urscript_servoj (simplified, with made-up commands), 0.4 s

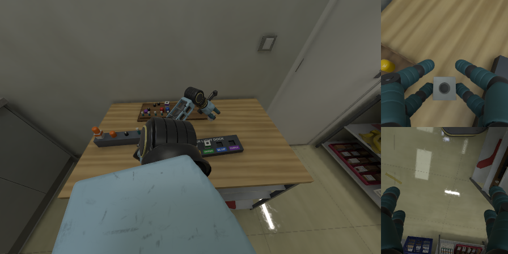R joints 128 50 -117 116 -67 83 149, 411 -181 273, 0 0 -100, 0 100 0, 112, tips 19 -66 131, 19 66 131, -19 66 131, -19 -66 131. L joints -24 25 55 116 48 -77 76, 355 583 130, 61 20 -77, 30 -96 -1, 26, tips 19 21 131, 19 -21 131, -19 -22 131, -19 22 131. Torso joints 719. Base. Head 74 47. Camera 74 77 618, 18 65 -73, 96 -27 0
right: servoj([2.2414, 0.8667, -2.0438, 2.0252, -1.1665, 1.4534, 2.6030])
right: rq_move(0)
right: set_thumb([0.019, -0.066, 0.131])
right: set_index([0.019, 0.066, 0.131])
right: set_middle([-0.019, 0.066, 0.131])
right: set_ring([-0.019, -0.066, 0.131])
left: servoj([-0.4193, 0.4436, 0.9600, 2.0326, 0.8317, -1.3513, 1.3334])
left: rq_move(196)
left: set_thumb([0.019, 0.021, 0.131])
left: set_index([0.019, -0.021, 0.131])
left: set_middle([-0.019, -0.022, 0.131])
left: set_ring([-0.019, 0.022, 0.131])
set_torso([0.719])
set_base([0.000, 0.000, 0.0000])
set_head([1.2949, 0.8245])

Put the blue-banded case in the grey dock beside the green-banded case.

right: servoj([2.2430, 0.8674, -2.0426, 2.0247, -1.1651, 1.4549, 2.6024])
left: servoj([-0.5435, 0.3144, 0.8468, 2.2630, 0.9216, -1.3405, 1.1979])
left: rq_move(195)
left: set_thumb([0.019, 0.020, 0.131])
left: set_index([0.019, -0.020, 0.131])
left: set_middle([-0.019, -0.016, 0.130])
left: set_ring([-0.019, 0.016, 0.130])
set_torso([0.718])
set_base([0.000, 0.000, -0.0003])
set_head([1.2924, 0.8244])
